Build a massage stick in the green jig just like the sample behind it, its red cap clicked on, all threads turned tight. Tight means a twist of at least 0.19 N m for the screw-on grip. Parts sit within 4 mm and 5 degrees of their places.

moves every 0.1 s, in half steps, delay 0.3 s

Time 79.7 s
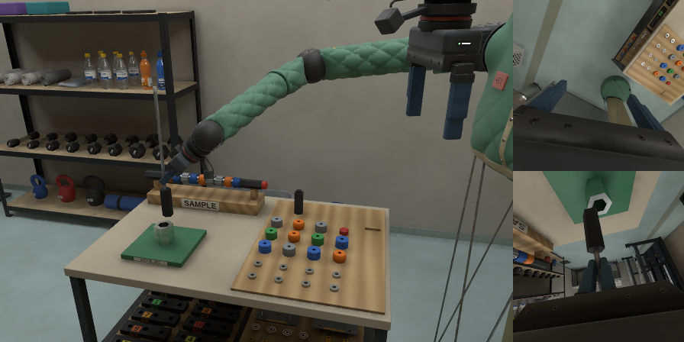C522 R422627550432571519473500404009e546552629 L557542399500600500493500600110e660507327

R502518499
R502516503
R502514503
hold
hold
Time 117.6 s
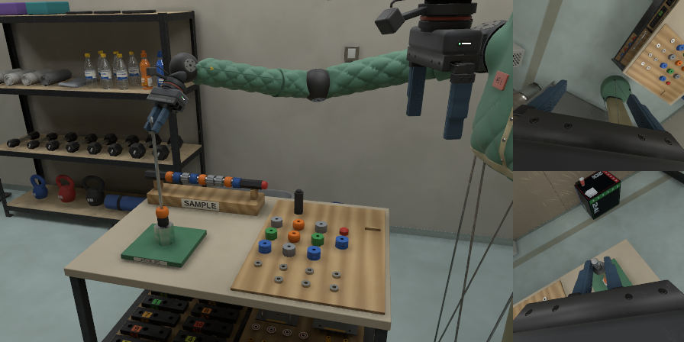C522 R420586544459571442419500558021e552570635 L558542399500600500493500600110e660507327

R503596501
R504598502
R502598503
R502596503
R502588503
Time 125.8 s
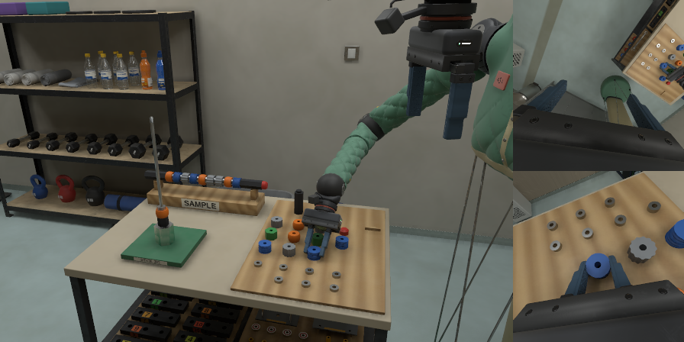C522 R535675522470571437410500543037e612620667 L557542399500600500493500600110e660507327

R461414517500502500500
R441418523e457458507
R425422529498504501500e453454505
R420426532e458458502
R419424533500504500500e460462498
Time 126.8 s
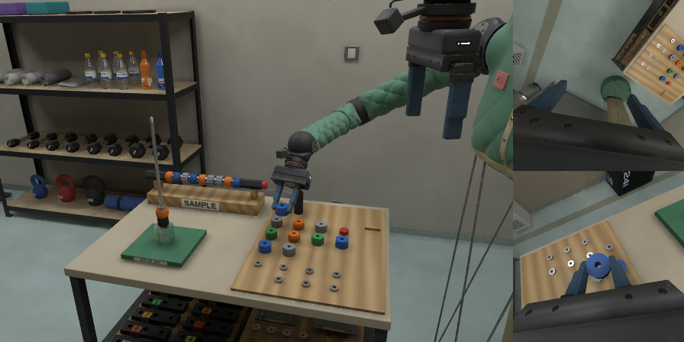C522 R509641531467571438412500547037e598603671 L557542399500600500493500600110e660507327

R422428531
R420428532501504502500
R421426534501504502500
R420426535500504500500
R421428534500506500500
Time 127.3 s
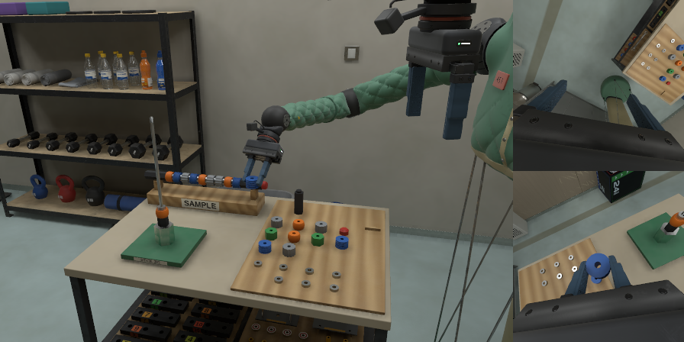C522 R488623540465571438413501550037e589595669 L557542399500600500493500600110e660507327

R420426532
R422426531501504502500
R421426534501504502500
R420424535500506500500
R420426535
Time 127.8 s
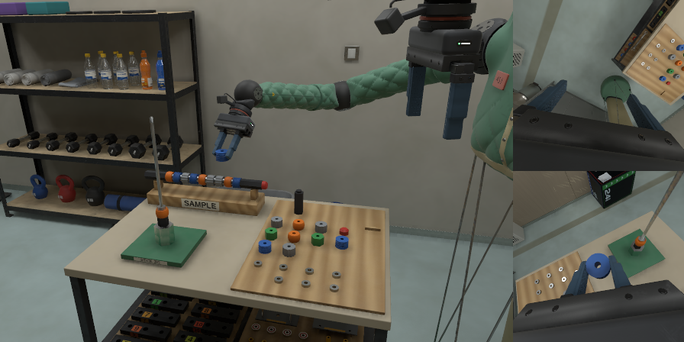C522 R466604548463571440415500553037e579586665 L557542399500600500493500600110e660507327

R420426535500504500500
R424428530499504503500
R424428520499506503500
R433438501
R447450485
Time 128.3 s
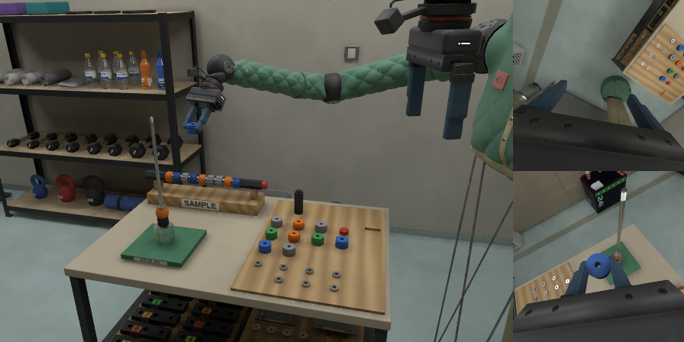C522 R445586556461571441417501556037e569577657 L557542399500600500493500600110e660507327

R462462475
R479478476
R490484485
R497492495
hold
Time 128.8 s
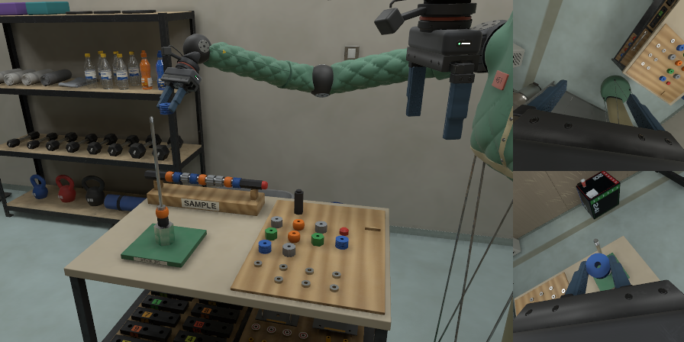C522 R428571555459571442418500558037e558568646 L557542399500600500493500600110e660507327

hold
R504498502
R503498501
R498498494
R491498487
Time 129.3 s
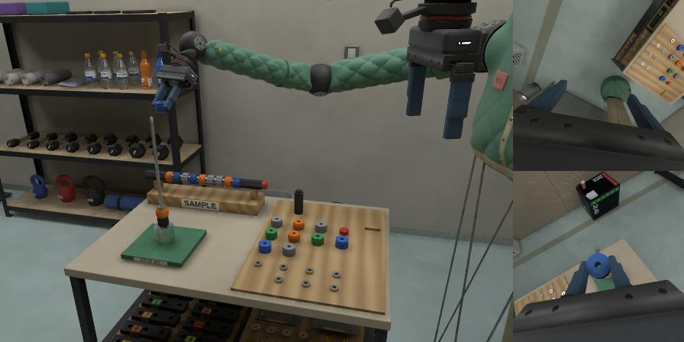C522 R426570553459571442418500558037e556567643 L558542399500600500493500600110e660507327

R483498475
R479498468
R482498469
R484500477
R492506488
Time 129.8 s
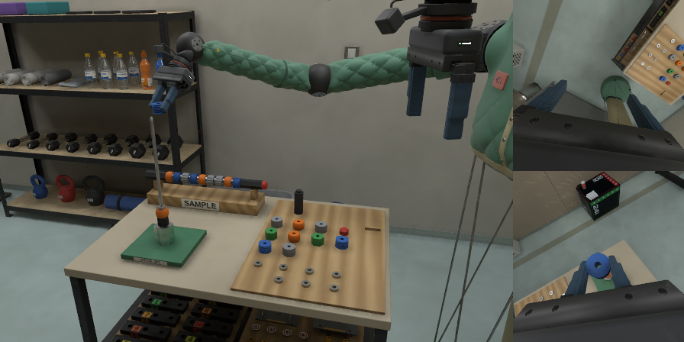C522 R424570550459571442418500558037e554566640 L558542399500600500493500600110e661507327

R499510498
R502510503
R502508503
hold
R503500501
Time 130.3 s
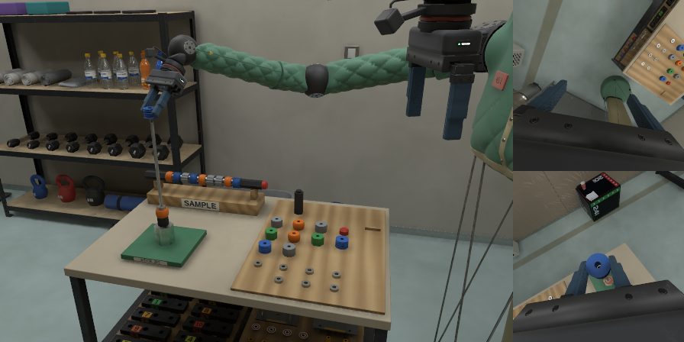C522 R420572544459571442418500558037e551566634 L557542399500600500493500600110e660507327

hold
hold
hold
hold
hold
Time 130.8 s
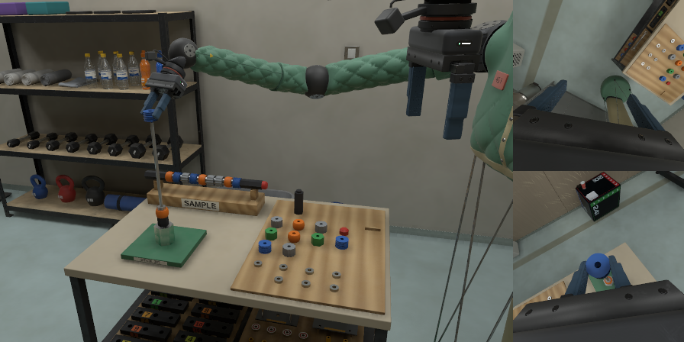C522 R420574544459571442418500558037e551567634 L557542399500600500493500600110e660507327

R505494504
hold
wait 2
R502510503
R502528503
R502556503
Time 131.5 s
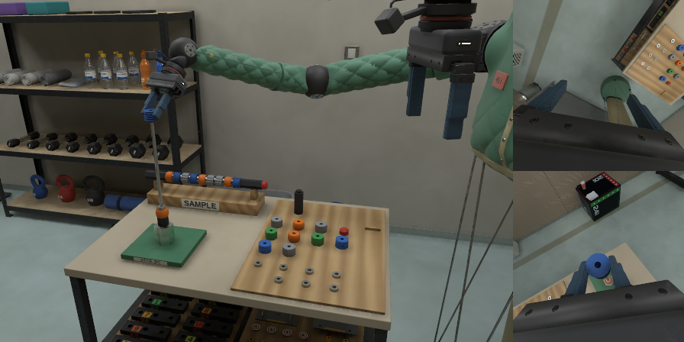C522 R420573544459571442418500558037e551567634 L557542399500600500493500600110e660507327

R502582503
R501602502
R502606503
R504612502
R504610502
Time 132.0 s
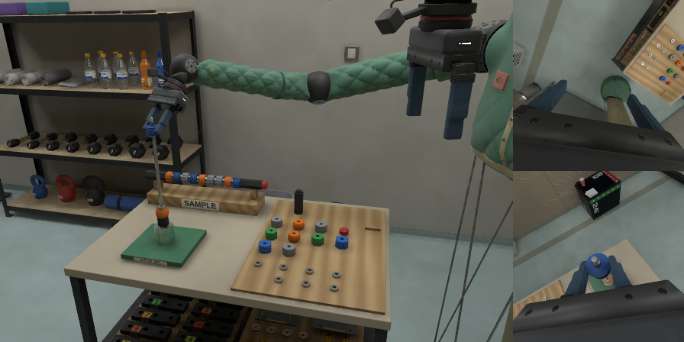C522 R420587544459571442418500558037e553572634 L558542399500600500493500600110e660507327

R504608502
R504610502
R502602503
R502596503
R502580503
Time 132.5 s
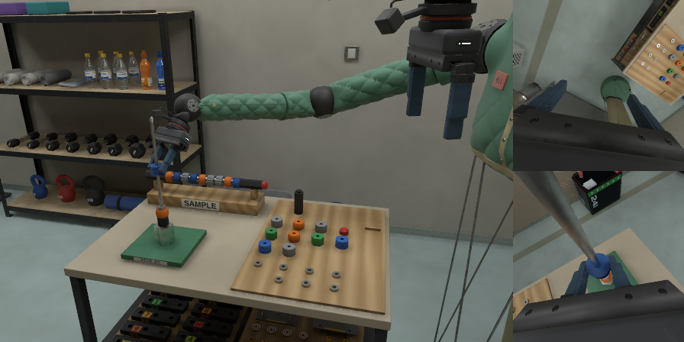C522 R420617544459571442418500558037e557585632 L558542399500600500493500600110e660507327

R501562502
R504540502
R502522503500500500517
hold
hold
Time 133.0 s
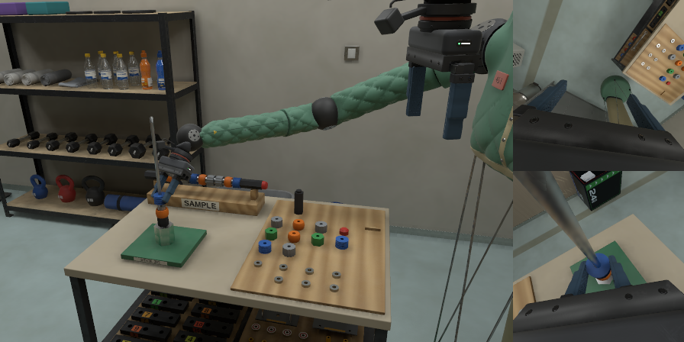C522 R420640544459571442418500558037e559594627 L557542399500600500493500600110e660507327

hold
R504498502
hold
hold
hold
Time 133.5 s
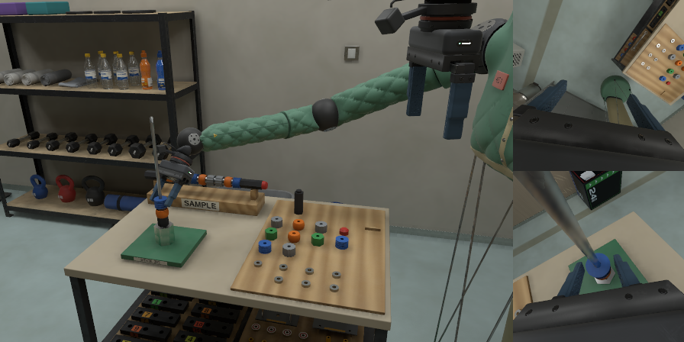C522 R420642544459571442418500558054e559595627 L558542399500600500493500600110e660507327

hold
hold
R501496502
hold
R503496501
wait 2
R509494513
R518494524
R532492541
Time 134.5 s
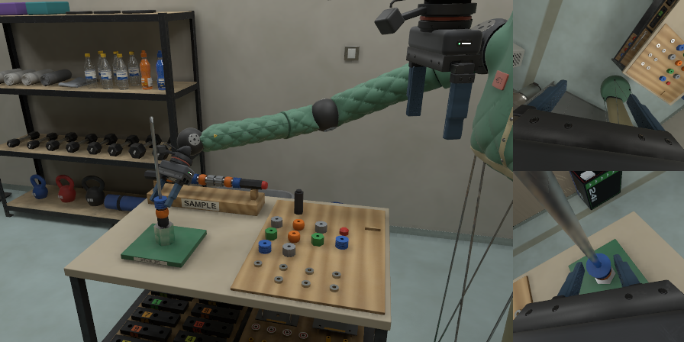C522 R420642544459571442418500558054e559596627 L557542399500600500493500600110e660507327

R546494546500500500490
R556500533
R563508504
R574522474
R581528455
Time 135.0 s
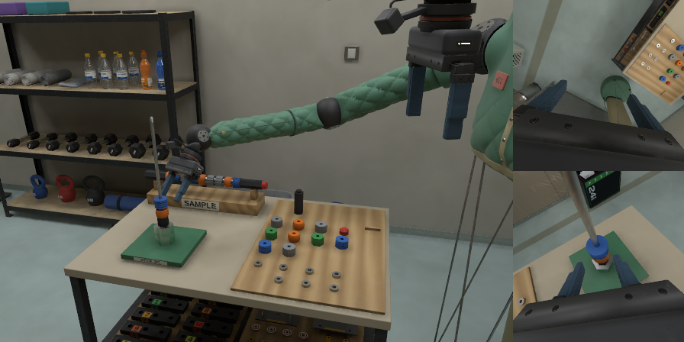C522 R427641552459571443419500558044e565596636 L558542399500600500493500600110e660507327

R589534445
R587532446
R590534444
R590534447
R588532448
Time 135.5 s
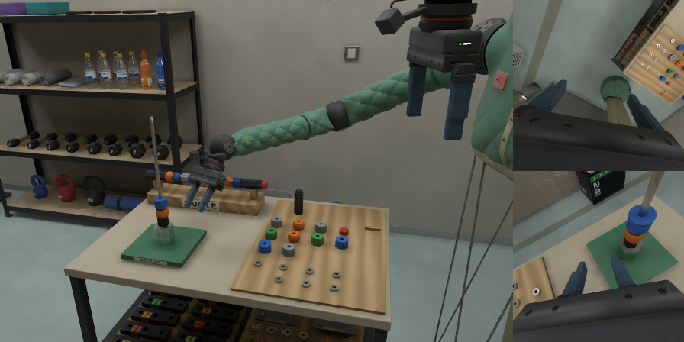C522 R447648542459571443419500558044e574602646 L557542399500600500493500600110e660507327

R590536444
R590534444
R589534445
R582530450
R577528453
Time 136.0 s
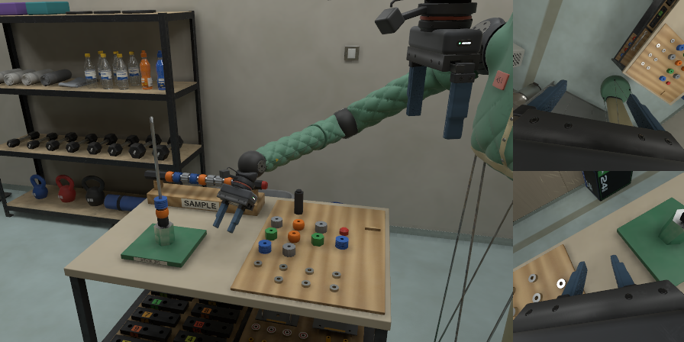C522 R470658527459571443419500558044e582610649 L558542399500600500493500600110e660507327

R564522462
R550518471
R534510479
R521506488
R509500496
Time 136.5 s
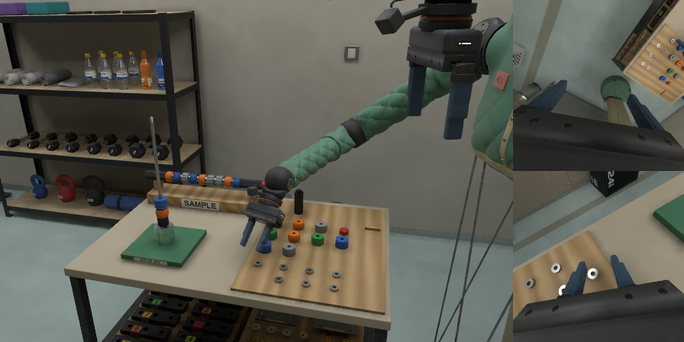C522 R490665515459571443419500558044e589619647 L558542399500600500493500600110e660507327

hold
hold
R501508502
R503520501
R504532502
R502536503
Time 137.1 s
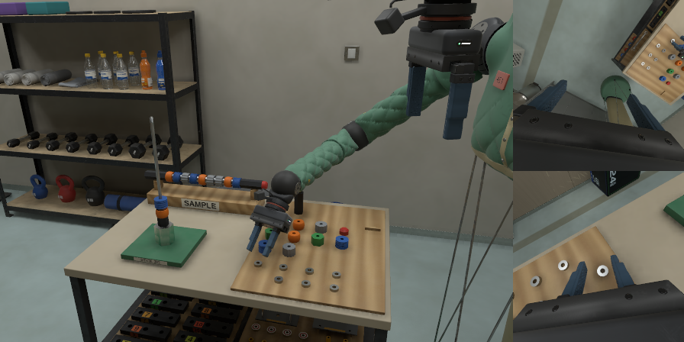C522 R493667513459571442418500558044e591622646 L557542399500600500493500600110e660507327

R501530502
R501516502
R501506502
hold
hold
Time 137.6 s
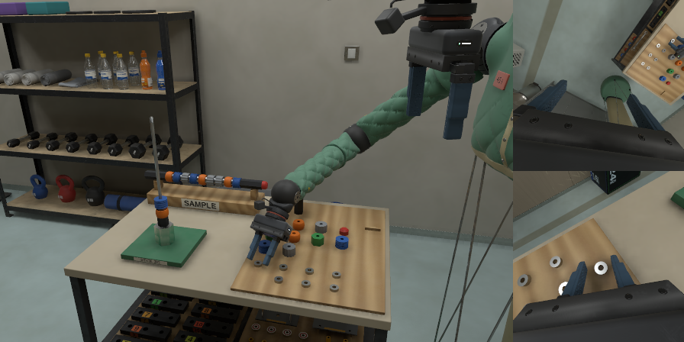C522 R493675512459571442418500558044e593625644 L558542399500600500493500600110e660507327

R502498503500500500468
hold
hold
hold
hold
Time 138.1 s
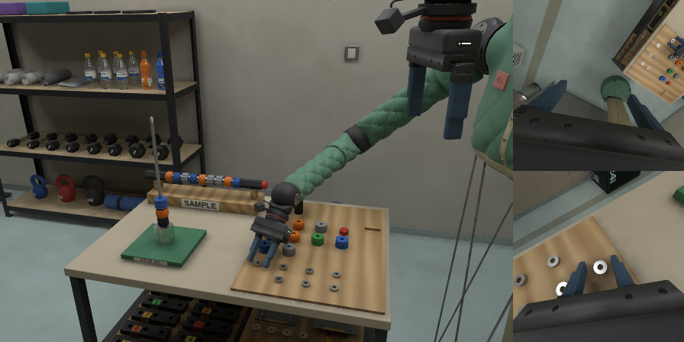C522 R493676513459571442418500558041e593625644 L558542399500600500493500600110e660507327

hold
R503494501
R503484501
R501468502
R494440506
R486414512
R471404525
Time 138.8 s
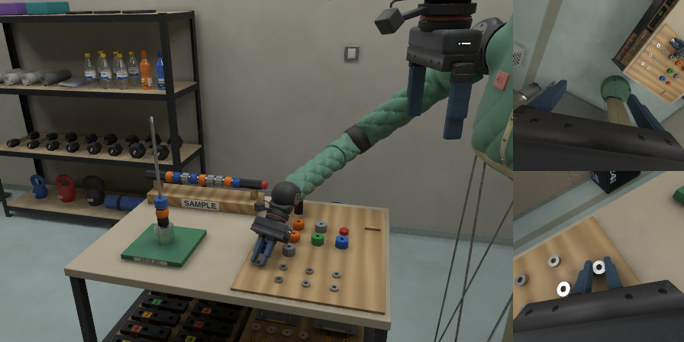C522 R493675512459571442418500558021e593625644 L557542399500600500493500600110e660507327

R456406535e462452516
R444408542e460448515
R442412546e463450513
R444414545e467452508
R442412543
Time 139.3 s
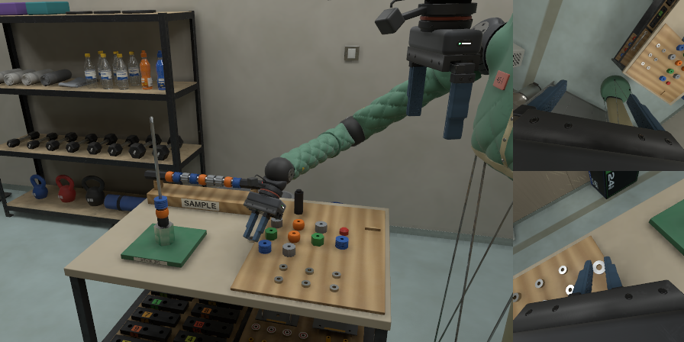C522 R487656517459571442418500558021e588616648 L558542399500600500493500600110e660507327

R442410546
R444414545
R440410547
R441410545
R442414546
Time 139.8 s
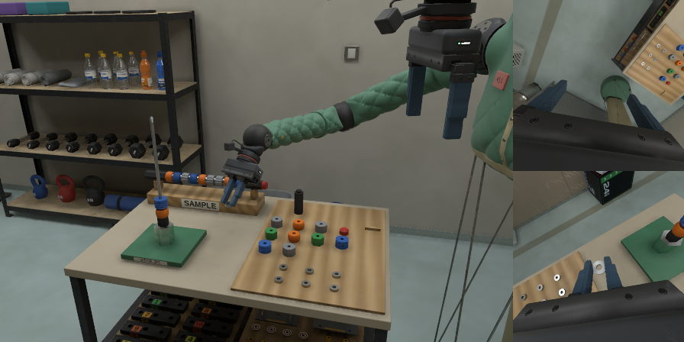C522 R472633528460571442418500558021e580603653 L557542399500600500493500600110e660507327

R444414545
R444412545
R444412545
R442410546
R442412546
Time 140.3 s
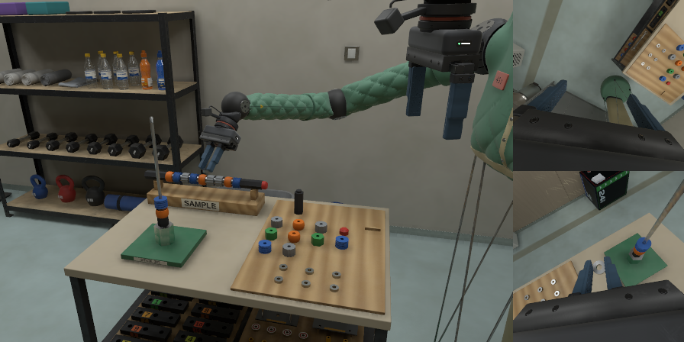C522 R455611540460571442418500558021e573591654 L557542399500600500493500600110e660507327

R441412545
R441414542
R444418531
R450430515501502502500
R457444490
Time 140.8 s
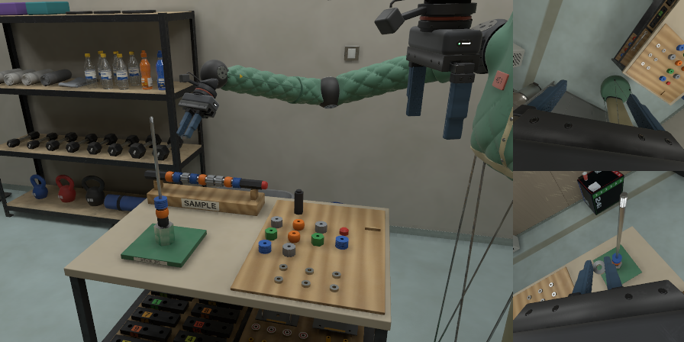C522 R440588551460571442418500557021e565579651 L557542399500600500493500600110e660507327

R466460477
R479474476
R487482485
R497492495
hold
